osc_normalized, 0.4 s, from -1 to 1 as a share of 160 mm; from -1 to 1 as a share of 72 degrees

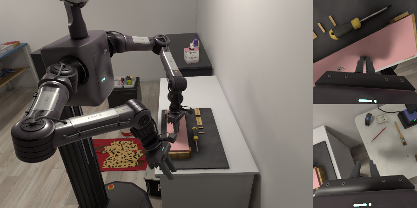R 455 -306 222, 45 -7 -89, -17 -99 0, 26. L 424 154 72, 0 0 -100, -40 -92 0, 8. Base. Camera 551 -907 863, -18 85 -50, 98 17 -7

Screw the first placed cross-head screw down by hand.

[0.000, 0.000, 0.000, 0.000, 0.000, 0.000, 0.52, 0.000, -0.002, 0.000, 0.000, 0.001, -0.715, 0.88, 0.000, 0.000, 0.000]
